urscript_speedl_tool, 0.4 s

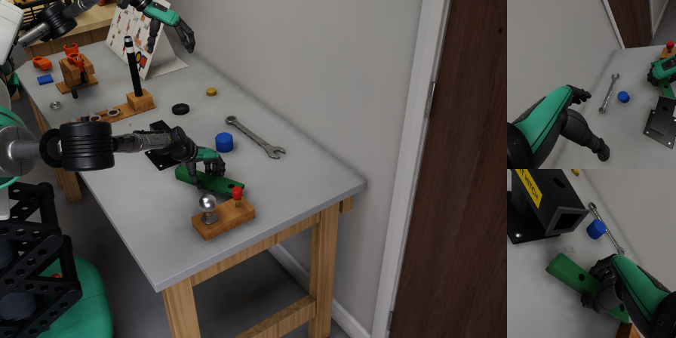R -179 927 1172, 8 99 -6, 51 1 86, 35, tips 15 22 124, 21 72 126, 4 72 126, -12 73 122, -28 77 110. L -268 644 1430, 0 100 0, -100 0 4, 96, tips 15 12 123, 21 -106 124, 4 -106 125, -13 -107 122, -28 -104 102. Base. Camera 946, -3 61 79, 100 4 0

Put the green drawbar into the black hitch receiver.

speedl(in_tool([-0.001, 0.001, 0.001, 0.00, 0.00, 0.00]), a=5) # right
rq_move(217) # right
set_thumb([0.002, 0.017, -0.004]) # right
set_index([-0.001, -0.024, -0.003]) # right
set_middle([0.000, -0.023, -0.002]) # right
set_ring([0.000, -0.025, 0.000]) # right
set_little([0.001, -0.001, 0.000]) # right
speedl(in_tool([0.000, 0.000, 0.000, 0.00, 0.00, 0.00]), a=5) # left
rq_move(0) # left
set_thumb([0.000, 0.000, 0.000]) # left
set_index([0.000, 0.000, 0.000]) # left
set_middle([0.000, 0.000, 0.000]) # left
set_ring([0.000, 0.000, 0.000]) # left
set_little([0.000, 0.000, 0.000]) # left
set_base([0.000, 0.000, 0.000])
